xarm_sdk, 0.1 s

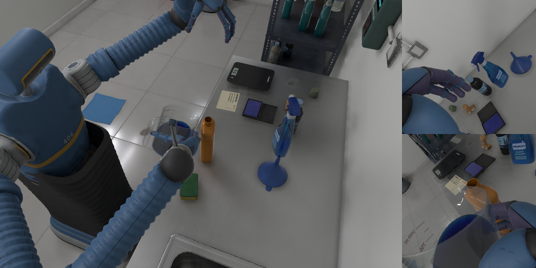R 570 47 228, -78 48 -40, 62 64 -45, 113, tips 14 -20 141, 22 108 141, 5 107 142, -11 105 138. L 590 332 431, 0 0 -100, -100 0 0, 116, tips 15 27 139, 23 -111 142, 6 -111 142, -11 -112 137. Camera 859 -458 939, -22 59 -78, 94 35 1
right.set_servo_cartesian([569.5, 47.4, 227.9, -131.9, -53.0, 94.3])
right.set_gripper_position(828)
right.move_thumb(14.2, -20.5, 140.8)
right.move_index(22.3, 108.3, 141.4)
right.move_middle(5.4, 107.2, 142.5)
right.move_ring(-11.1, 104.7, 137.9)
left.set_servo_cartesian([590.2, 332.5, 430.6, 179.9, -0.1, -90.0])
left.set_gripper_position(850)
left.move_thumb(15.1, 26.8, 138.8)
left.move_index(23.1, -110.9, 142.1)
left.move_middle(6.0, -110.8, 142.1)
left.move_ring(-10.5, -111.5, 137.5)

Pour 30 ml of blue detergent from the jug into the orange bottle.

right.set_servo_cartesian([578.6, 58.5, 232.9, -127.2, -49.4, 90.7])
right.set_gripper_position(718)
right.move_thumb(15.3, 14.5, 146.8)
right.move_index(21.3, 70.3, 141.4)
right.move_middle(5.6, 83.4, 141.4)
right.move_ring(-10.3, 96.6, 138.5)
left.set_servo_cartesian([589.7, 332.3, 430.8, 179.9, -0.1, -90.0])
